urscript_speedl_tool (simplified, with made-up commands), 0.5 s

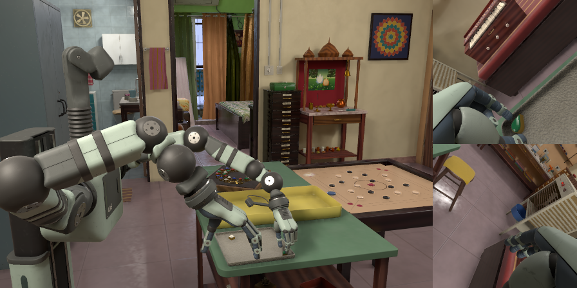R 22 361 654, 0 100 1, 100 0 -4, 81, tips 13 -10 103, 18 89 104, 3 90 105, -11 90 102. L 199 566 1033, 1 100 -1, -36 1 93, 13, tips 13 -21 104, 13 -57 106, 6 -36 63, -8 -34 55. Base. Camera 595, 0 23 97, 100 1 0

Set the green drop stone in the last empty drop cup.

right: speedl(in_tool([0.000, 0.000, 0.000, 0.00, 0.00, 0.00]), a=5)
right: rq_move(0)
right: set_thumb([0.000, 0.000, 0.000])
right: set_index([0.000, 0.000, 0.000])
right: set_middle([0.000, 0.000, 0.000])
right: set_ring([0.000, 0.000, 0.000])
left: speedl(in_tool([0.000, 0.016, 0.004, 0.00, 0.00, 0.00]), a=5)
left: rq_move(214)
left: set_thumb([0.000, 0.000, 0.000])
left: set_index([0.000, 0.000, 0.000])
left: set_middle([0.000, 0.000, 0.000])
left: set_ring([0.000, 0.000, 0.000])
set_base([0.000, 0.000, 0.000])
